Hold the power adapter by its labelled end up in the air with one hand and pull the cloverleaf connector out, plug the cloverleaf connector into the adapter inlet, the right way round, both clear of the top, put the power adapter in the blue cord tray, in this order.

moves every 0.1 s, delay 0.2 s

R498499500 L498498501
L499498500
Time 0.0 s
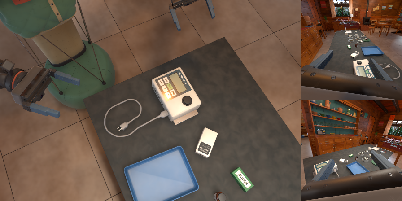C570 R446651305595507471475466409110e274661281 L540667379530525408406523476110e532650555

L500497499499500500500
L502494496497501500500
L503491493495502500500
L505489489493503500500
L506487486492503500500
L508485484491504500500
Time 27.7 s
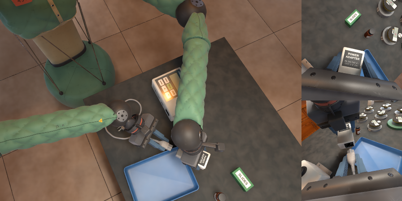C570 R516715282572558462457495410024e358645278 L546716270535591478457494410058e538683408

R506498496
R504498498
R503498499
R503498499
R503499499
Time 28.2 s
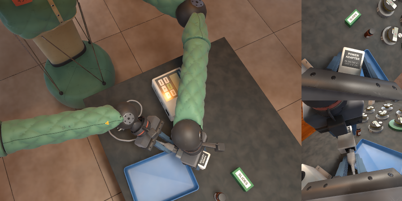C570 R520715280571559462456494410024e361645279 L546716270534591478457494410058e538683408

R503498498
R502498499
hold
hold
R503498498
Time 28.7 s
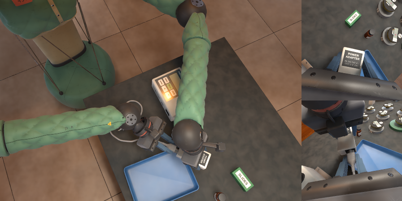C570 R521715280571559462456494410024e362645280 L546716270535591478457494410058e538683408

R507498496
R511499494499500498500
R512500494498499497500
R512500493498499496500
R512499493498499496500
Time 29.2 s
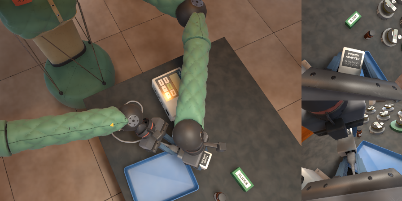C570 R524715279572558462457494410024e364646280 L548716270536591478458494409058e538683408

R510498494
R507497496
R501496499500501500500
R494495502501502502500
R491496504501502502500
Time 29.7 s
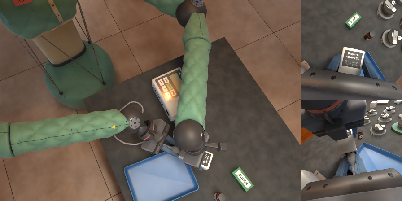C570 R525715278573556462457494410024e364647280 L548716270535591478458494409058e538683408

R491497505501501502500
R495498503
R499498501
R500498501
hold
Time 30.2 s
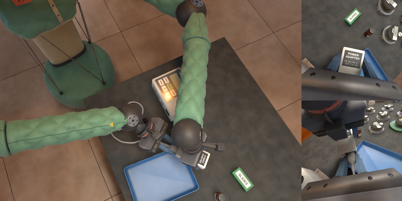C570 R523715279571558462456494410024e364645280 L546715270533592478457494410058e538683408

hold
R498497501500500500522
hold
hold
hold
R498499501
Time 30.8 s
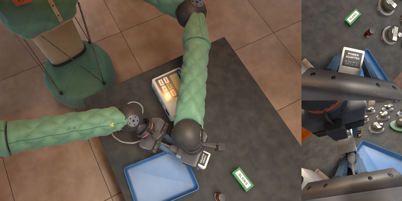C570 R523714279571559461456494410046e364645280 L546716270534591478457494410058e538683408

hold
R497498501
R490493505
R482487510 L497498500
R473481514 L489503495501496500500
R466479517500500500540 L480510490502491500500
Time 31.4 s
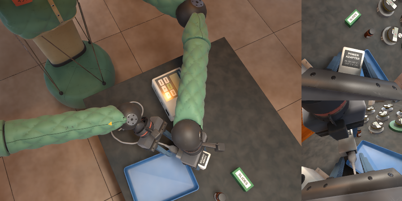C570 R520712281571559461456494410046e361644280 L546716270535591478457494410058e538683408

R463479519500500500540 L470517483503487500500
R464481519500500500540 L466521481503484500500
R464483519500500500540 L467524482502485499500
R463484520501500500524e475490498 L473526485502487499500
R464483521e475489499 L481528490502491500500
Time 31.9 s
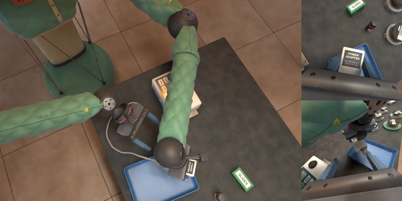C570 R502703290571558461456494410086e345637277 L532726262539592490479498402058e528687393

R464483521500500501500e475492499 L487530494501494500500
R469486518e479496499 L494528499
R476489514e484498499 L498524501
R488494508e493500499 L501515501
Re500502499 L501510501
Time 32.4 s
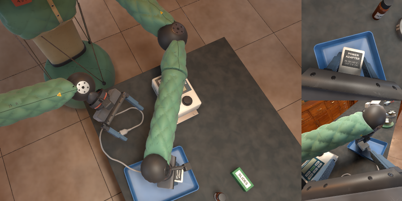C570 R485695299571559461456494410110e332632277 L526741259540592496488500401058e521694387

R500500502 L500504501
hold
hold
R500498501
hold
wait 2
